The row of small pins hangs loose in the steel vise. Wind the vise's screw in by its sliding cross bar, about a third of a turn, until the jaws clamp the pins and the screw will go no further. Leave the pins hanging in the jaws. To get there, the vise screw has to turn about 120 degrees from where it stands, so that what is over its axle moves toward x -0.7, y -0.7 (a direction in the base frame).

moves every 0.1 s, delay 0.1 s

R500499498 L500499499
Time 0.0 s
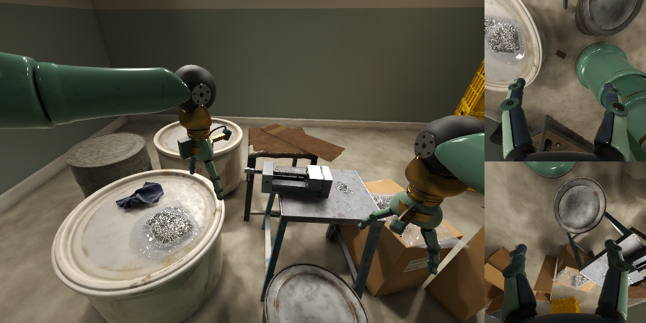C533 R562571305500600500435500576083t500451596i500549597e557514243 L485563333500600500565500424083t500550596i500451597e435510296 E550533

Lt500502499i500498499
Lt500509496i500491496
Lt500517489i500483489
Lt500519485i500480485
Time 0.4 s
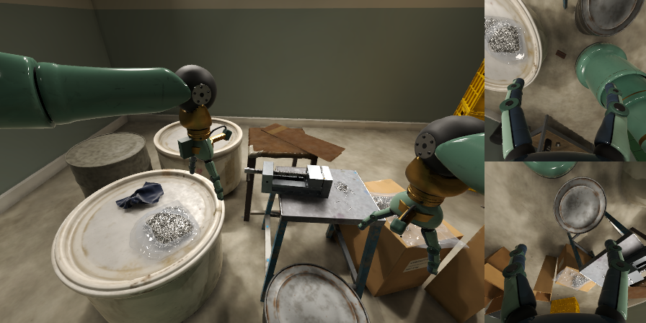C533 R562571305500600500435500576083t500451596i500549597e557514243 L485563333500600500565500424083t500555594i500445595e435510296 E550533

Lt500515487i500484487
hold
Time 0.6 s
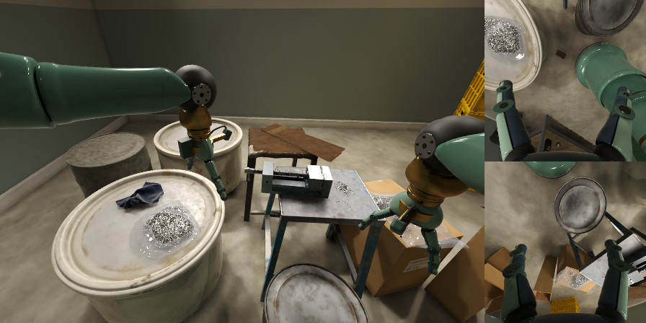C533 R562571305500600500435500576083t500451596i500549597e557514243 L485563333500600500565500424083t500568584i500433586e435510296 E550533

hold
hold
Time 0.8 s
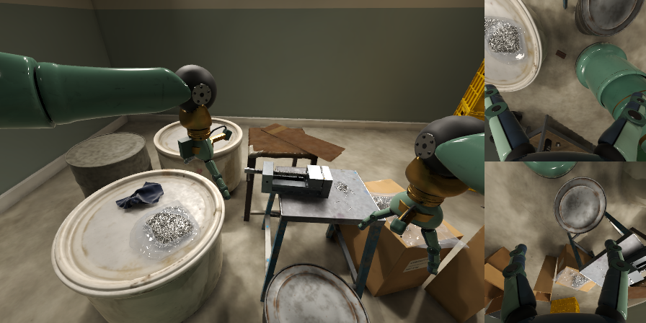C533 R562571305500600500435500576083t500451596i500549597e557514243 L485563333500600500565500424083t500573579i500428581e435510296 E550533

L500498500501500499500
R499496499 L500494508506497496500
R500494499 L501489517511494492500
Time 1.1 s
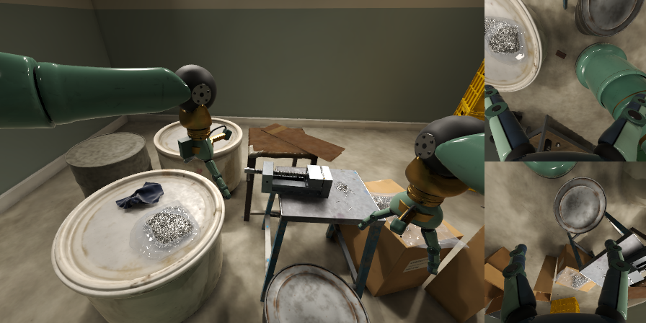C533 R562571305500600500435500576083t500451596i500549597e557514243 L485563334501600501565500424083t500573579i500428581e434510296 E550533

R500492498 L501486524513493490500
R500491498 L501484529514494490500
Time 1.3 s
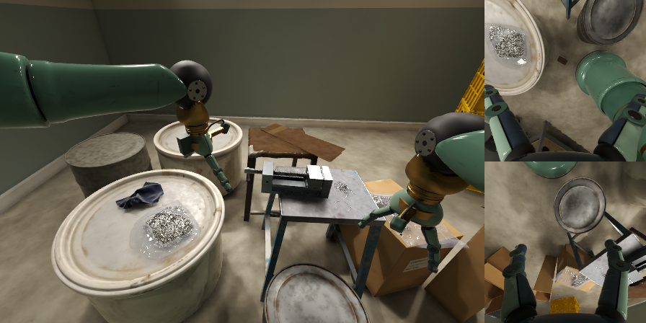C533 R562570305500600500435500576083t500450596i500549597e558514243 L486560339508599511569502428083t500573579i500428581e433510294 E550533

R500491498 L502482532514494490500
R500490499 L502480535514493490500
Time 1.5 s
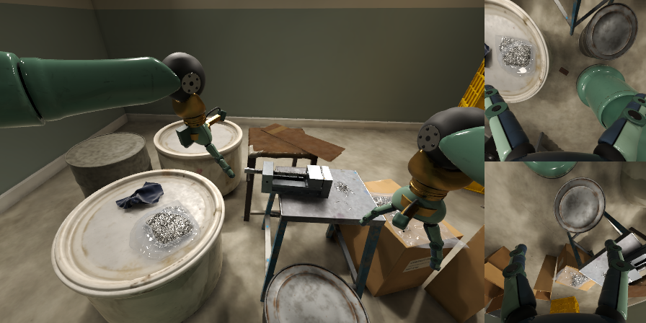C533 R562568305500600500435500576083t500450596i500549597e559514243 L486557346514597521572504431083t500573579i500428581e433510294 E550533

R500489499 L502478538513493489500
R500489499 L503477541514493489500
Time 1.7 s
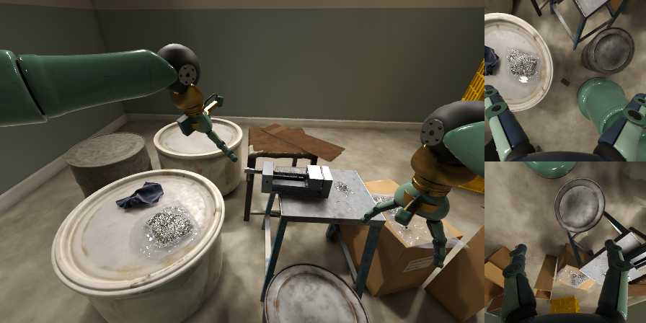C533 R562566305500600500435500576083t500450596i500549597e559514242 L487553354520593532576505436083t500573579i500428581e435511295 E550533

R500488498 L503477542514494490500
R500488498 L503477542514494490500
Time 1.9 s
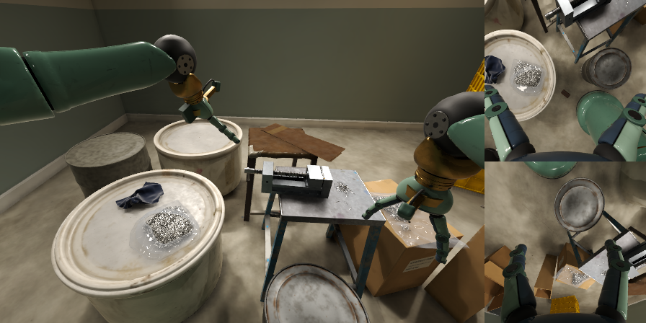C533 R562564305500600500435500576083t500450596i500549597e560514242 L487548363525587542580505440083t500573579i500428581e437511297 E550533

R500488498 L503476543514493490500
R500488499 L503476543514493490500
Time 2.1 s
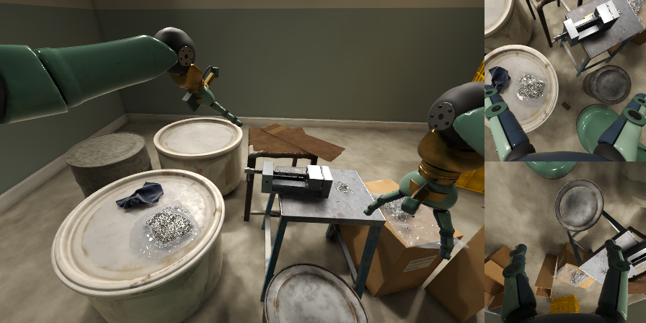C533 R562562305500600500435500576083t500450596i500549597e561514242 L488543373530580552583505444083t500573579i500428581e440512300 E550533

R499488499 L503477542513493490500e517498517
R499488499 L503478541514493490500e518497517
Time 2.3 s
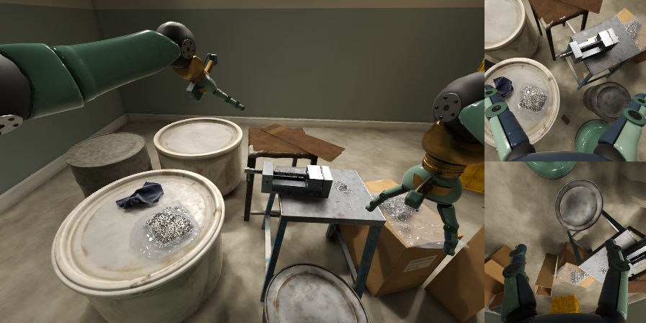C533 R562559305500600500435500576083t500450596i500549597e561513242 L489538383532572561586504449083t500573579i500428581e443511303 E550533

R500489498 L503479539514493490500
R500490498 L503480536514494490500
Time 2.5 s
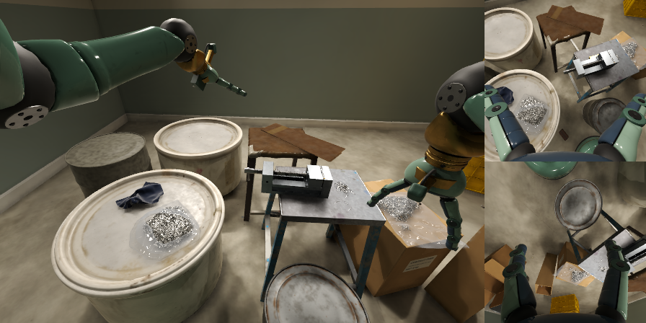C533 R562557305500600500435500576083t500450596i500549597e562513241 L489534392534563570589503454083t500573579i500428581e447511306 E550533

R500491498 L503481533514494490500
R500491499 L503483530514493489500
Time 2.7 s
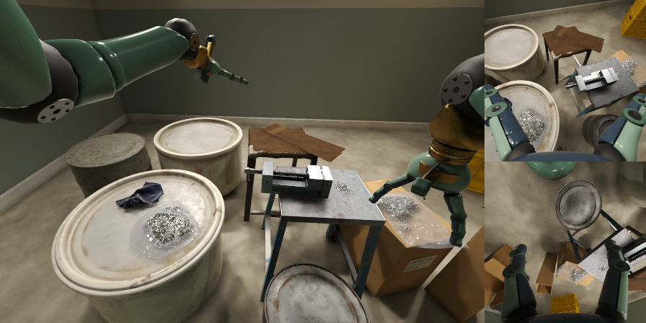C533 R562555305500600500435500576083t500450596i500549597e562513241 L490529400535553577591500459083t500573579i500428581e452511309 E550533

R500492499 L502485526514493489500
R499493498 L502488521512494490500
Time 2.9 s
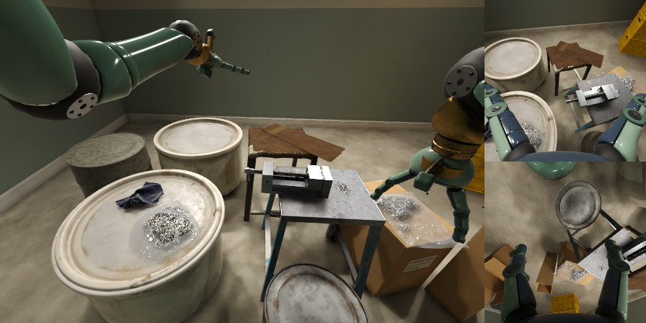C533 R562553305500600500435500576083t500450596i500549597e562512241 L491526407535542584593497463083t500573579i500428581e457511311 E550533

R499495498 L501492511508496494500
hold
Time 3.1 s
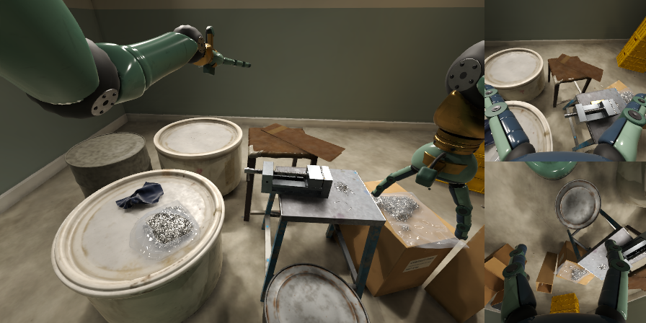C533 R561552305500600500435500576083t500450596i500549597e563512241 L491524412534533588594493467083t500573579i500428581e459511312 E550533

hold
hold
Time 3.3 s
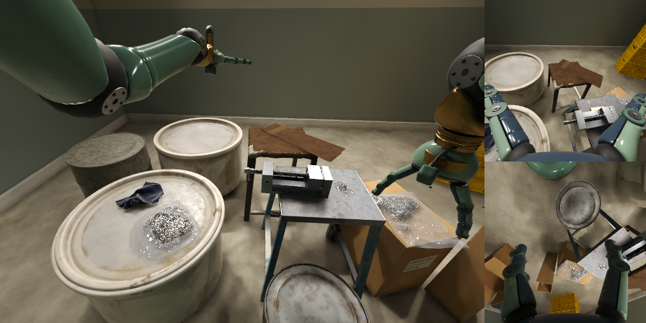C533 R561552305500600500435500576083t500450596i500549597e563512241 L491523412533531589594493467083t500573579i500428581e460512312 E550533

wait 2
R500499498
R500498497 L500497497
L500497496
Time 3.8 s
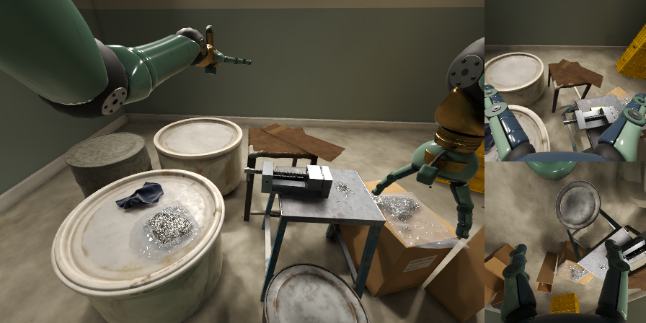C533 R562552305500600500435500576083t500450596i500549597e563512241 L491523412533531589594493467083t500573579i500428581e460512312 E550533

hold
hold
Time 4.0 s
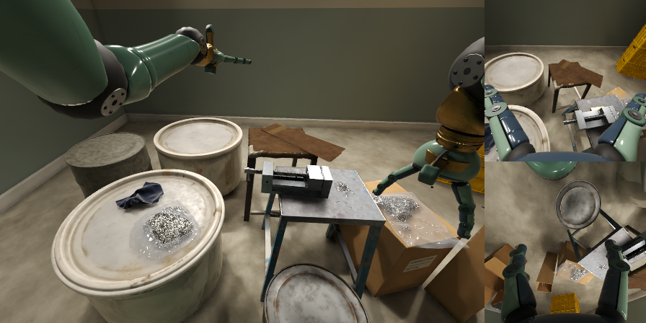C533 R562552305500600500435500576083t500450596i500549597e563512241 L491523411533531589594493467083t500573579i500428581e459512312 E550533

hold
R500501499 L500500498
R500503498e500503502 L500502498e502504502
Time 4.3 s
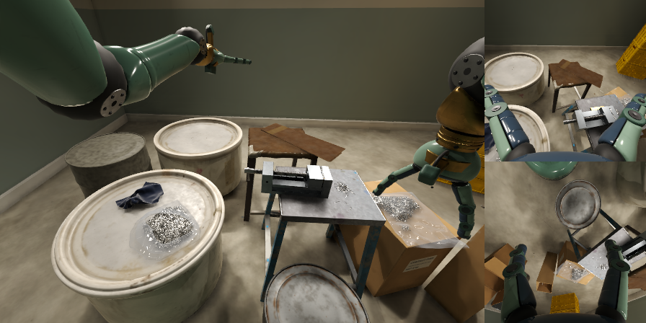C533 R562552305500600500435500576083t500450596i500549597e563512241 L491523411533531589594493467083t500573579i500428581e459512312 E550533

R499506498e500508501 L500506498e504509501
R500510498e500512502 L500509498e505513501
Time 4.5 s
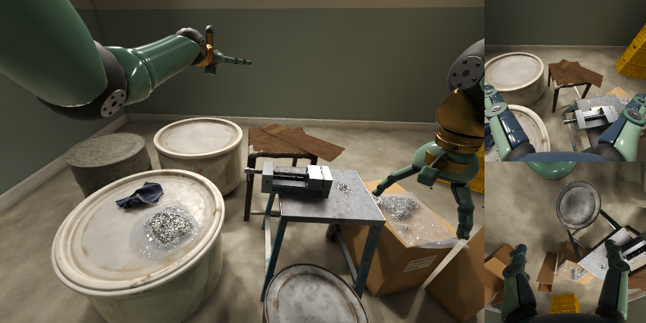C533 R562552304500600500435500576083t500450596i500549597e563513241 L491523411533532589594493467083t500573579i500428581e460513312 E550533

R500513499e500515502 L500512498e505516501
R500516499e500518502 L500516498e505519501
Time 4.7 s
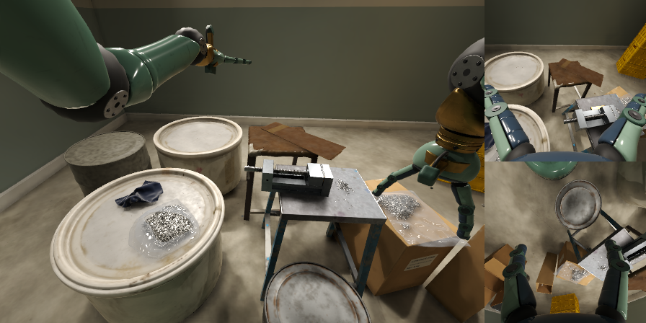C533 R562552304500600500435500576083t500450596i500549597e563514241 L491523411533532589594493467083t500573579i500428581e460514312 E550533

R500519499e500520502 L500519499e505521501
R499522498e500522502 L500521499e505522501
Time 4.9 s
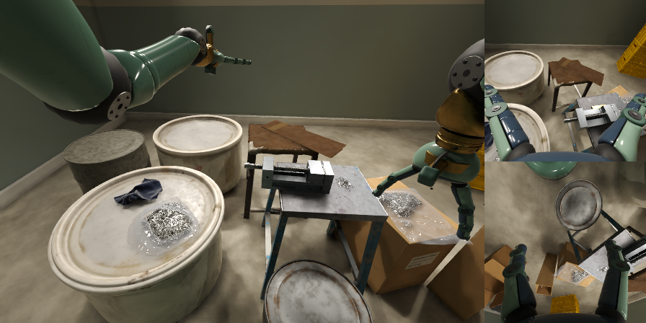C533 R561552304500600500435500576083t500450596i500549597e563514241 L491524411533532589594493467083t500573579i500428581e461515311 E550533

R499525498e499523501 L500524498e505523501
R500523498e500522502 L500522498e504522501
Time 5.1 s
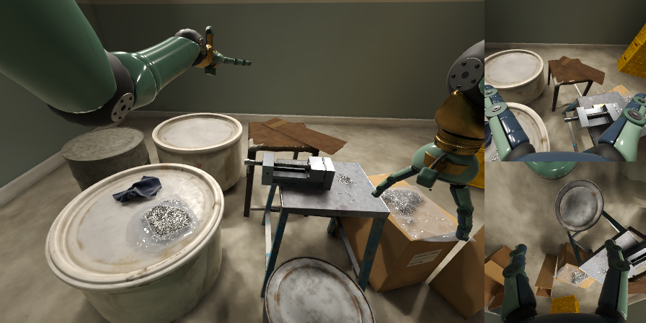C533 R561553304500600500435500576083t500450596i500549597e563515241 L491524411533532589594493467083t500573579i500428581e462515311 E550533

R500521499e501521502 L499520498e503522501
R500519499e501521502 L500518498e503522501
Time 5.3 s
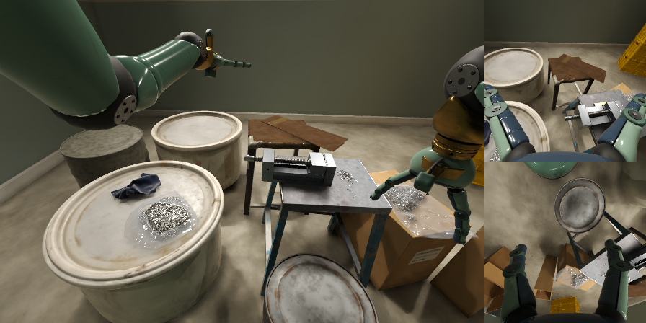C533 R561554304500600500435500576083t500450596i500549597e563516241 L491525411533532589594493467083t500573579i500428581e462516311 E550533

R500519499e501522502 L500518498e503522501
R500519498e501522502 L500519498e503522502
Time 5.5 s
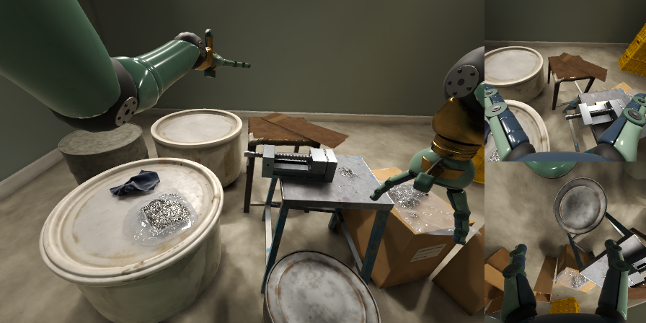C533 R561554304500600500435500576083t500450596i500549597e563516241 L490525411533531589594493467083t500573579i500428581e462517311 E550533

R500520498e501522502 L500520498e503522502
R499519499e501521502 L500519498500500501500e503521502
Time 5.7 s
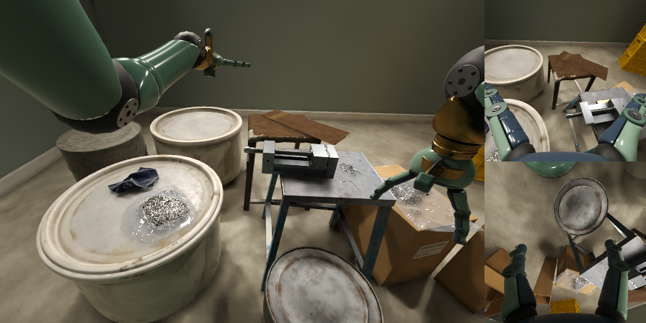C533 R561554304500600500435500576083t500450596i500549597e563517241 L490525411533532589594493467083t500573579i500428581e462517311 E550533

R499520499e501521502 L500519499e503521502
R500519499e501522502 L500519499500500500500e503521502
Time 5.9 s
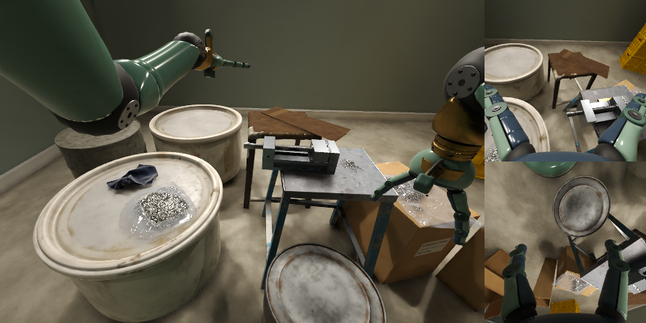C533 R561554304500600500435500576083t500450596i500549597e564517241 L490525411533532589594494467083t500573579i500428581e463517311 E550533

R500519498e502522502 L500518498e503522501
R499518498e502521502 L500517498e503522501
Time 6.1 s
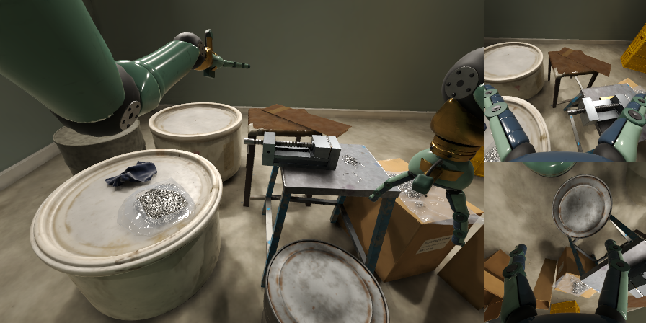C533 R561554304500600500435500576083t500450596i500549597e564518241 L490525411533532589594494467083t500573579i500428581e463518311 E550533

R500518499e502521502 L500518499e502521502
R500520499500500501500e501522502 L500520499e502522502
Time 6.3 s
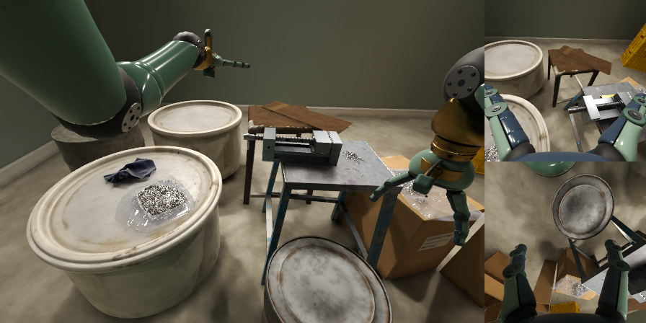C533 R560554304500600500435500576083t500450596i500549597e564518241 L490525411533532589594494467083t500573579i500428581e463518311 E550533

R500521499e501523502 L500520498e502522501
R500520499e501522502 L500519498e503522501
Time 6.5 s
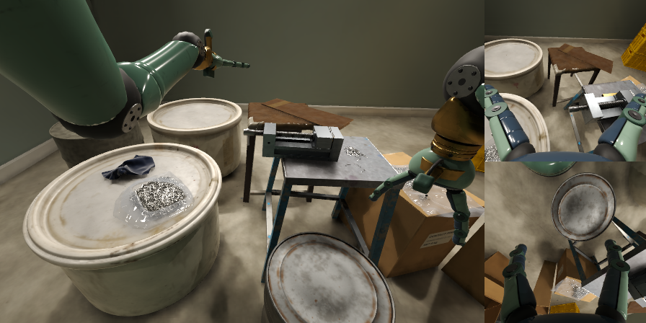C533 R560554303499600500435500576083t500450596i500549597e564519241 L490526411533532589594494467083t500573579i500428581e463519310 E550533

R500519499e502522502 L499518499e503521501
R500519499e502522502 L500518499e503522502
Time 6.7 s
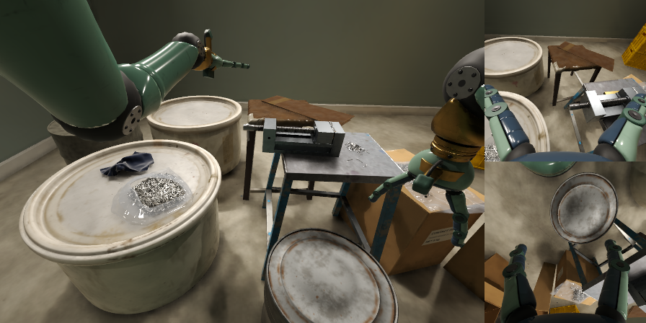C533 R560554303499600500435500576083t500450596i500549597e565519241 L490526410533532589594494467083t500573579i500428581e463519310 E550533

R500520498e502523502 L500520498e503522501
R500520498e502522502 L500520498e502522501
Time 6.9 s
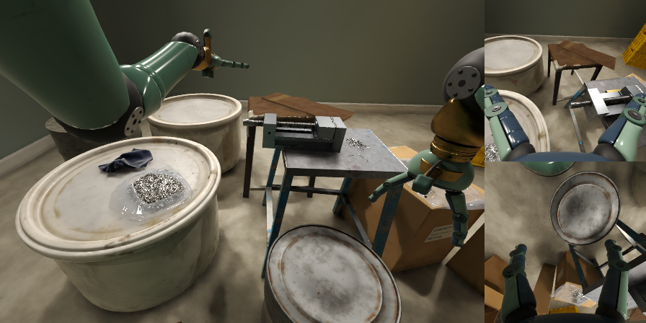C533 R560554303499600499435500576083t500450596i500549597e565520241 L489525410533532589594494467083t500573579i500428581e463520310 E550533

R499519499e502522502 L500519499e502521502
R500519499e502522503 L500518499e502522502
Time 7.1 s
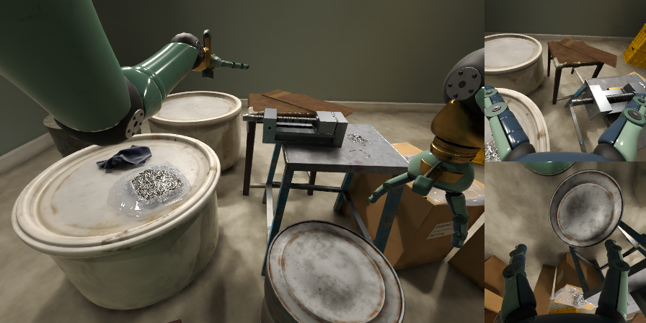C533 R560554303499600500435500576083t500450596i500549597e565521241 L489526410533532589594494467083t500573579i500428581e463520310 E550533

R500520499e502523502 L500519499e503522501
R500519499e502523502 L500519498e503522501
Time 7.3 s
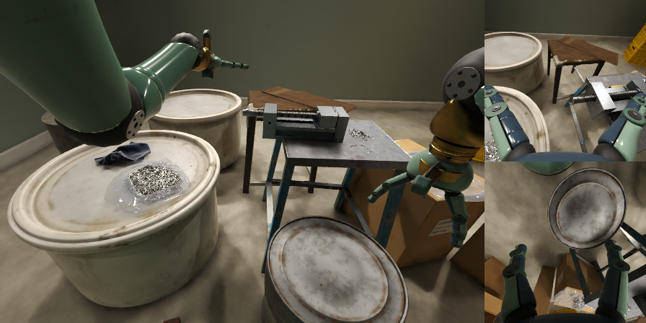C533 R560554303499600499435500576083t500450596i500549597e566521241 L489526410533532589594494467083t500573579i500428581e464521310 E550533

R500520499e502523502 L500519498e503522501
R500520499e502523502 L499519499e502522501
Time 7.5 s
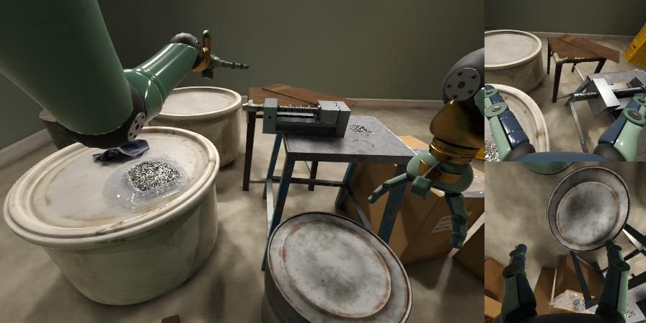C533 R559554303499600499435500576083t500450596i500549597e566522241 L489526410533532589594494467083t500573579i500428581e464521310 E550533

R500520499e502523502 L500519499e503522502
R500519499e502523502 L500519499e503522502
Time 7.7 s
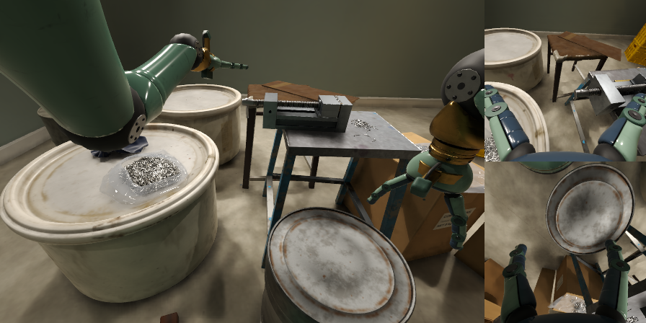C533 R559554303499600500435500576083t500450596i500549597e566523241 L489526410533532589594494467083t500573579i500428581e464522310 E550533

R500519499e503523502 L500518499e502522501
R499519499e503523502 L500519499e502522501
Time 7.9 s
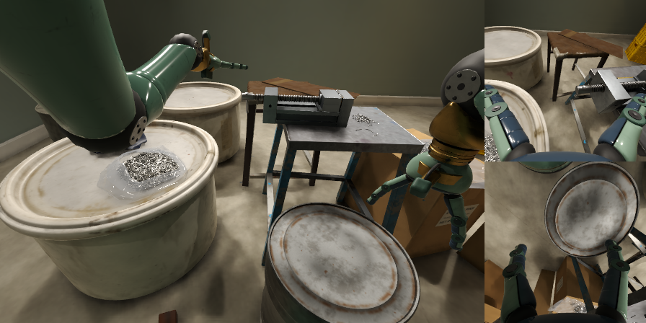C533 R559554303499600500435500576083t500450596i500549597e566524241 L489526410533532589594494467083t500573579i500428581e464522310 E550533

R499519499e502523502 L500519498e503523501
R500520499e502523502 L500519498e503523501
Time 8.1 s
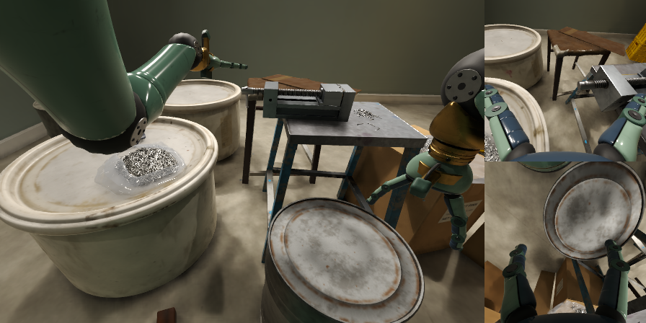C533 R559554302499600499435500576083t500450596i500549597e567524241 L488526410533532589594494467083t500573579i500428581e464523309 E550533

R500520499e502523502 L500519499e503522501
R500519499e502523502 L500519499e503522502
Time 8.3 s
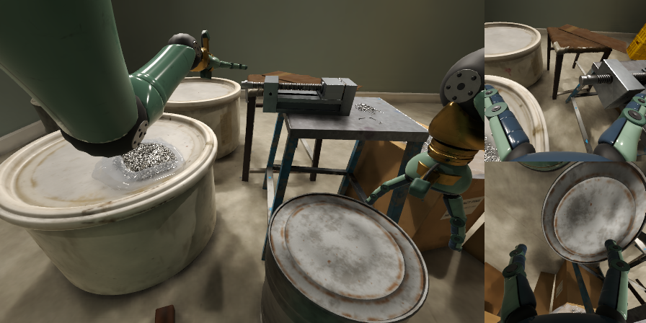C533 R559555302499600500435500576083t500450596i500549597e567525241 L488526409533532589594494467083t500573579i500428581e464524309 E550533

R500519499e502523502 L499518499e503522501
R500517499e503522503 L499516499e503522502
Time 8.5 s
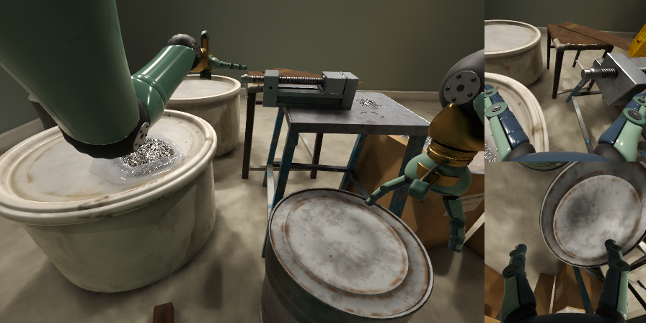C533 R558555302499600499435500576083t500450596i500549597e567526241 L488526409533532589594494467083t500573579i500428581e465524309 E550533

R500514499e503522503 L500513499e503522502
R500511499500500499500e503518503 L500510499e503519502
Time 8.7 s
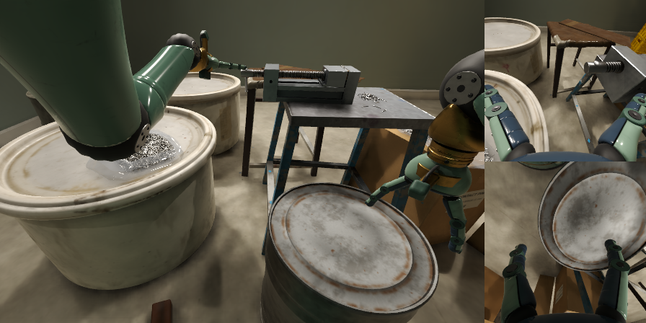C533 R558554302499600500435500576083t500450596i500549597e568527241 L488526409533532589594494467083t500573579i500428581e465525309 E550533

R500507500e502512503 L500506499e503512502
R500503500e501505501 L500503499e503506501
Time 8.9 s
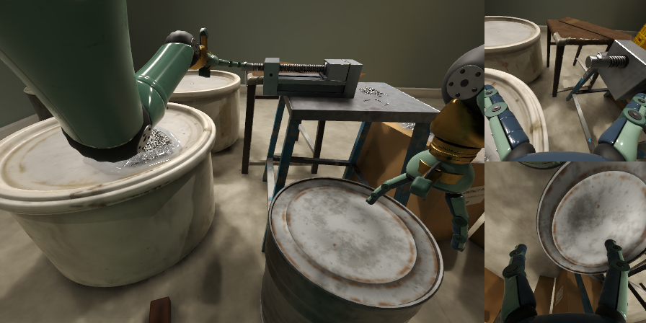C533 R558553302500600499435500576083t500450596i500549597e568526242 L487524409533532589594494467083t500573579i500428581e465524309 E550533

R500501499501500500500 Le503502501
hold
